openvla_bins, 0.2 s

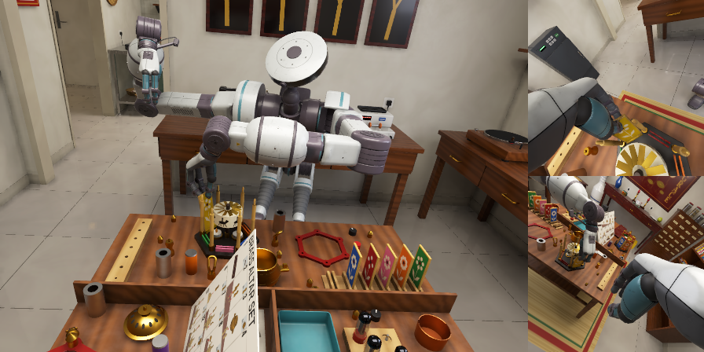R -406 -290 1232, -8 89 44, 13 45 -88, 24, tips 21 35 153, 30 80 155, 6 81 154. L -197 56 1133, 8 92 39, 83 15 -53, 1, tips 22 -49 153, 30 -71 154, 6 -70 153. Base. Camera 1475, 8 -89 -44

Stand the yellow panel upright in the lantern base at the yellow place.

128 128 128 128 128 128 52 128 128 128 128 128 128 128 128 128 138 133 125 138 121 144 0 128 128 128 128 128 128 128 128 128 128 128 128
